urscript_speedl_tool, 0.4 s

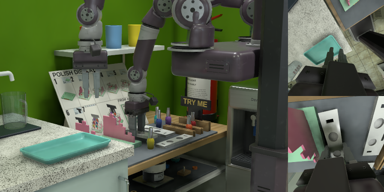R -26 448 1598, 0 100 0, 57 0 82, 43. L -151 231 1230, 1 100 0, 100 -1 8, 19. Base. Camera 493, 0 19 98, 100 0 0

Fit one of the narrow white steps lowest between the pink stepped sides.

speedl(in_tool([-0.004, -0.027, -0.227, 0.00, 0.00, -0.29]), a=5) # right
rq_move(167) # right
speedl(in_tool([0.000, 0.000, 0.000, 0.00, 0.00, 0.00]), a=5) # left
rq_move(204) # left
set_base([0.000, 0.000, 0.000])
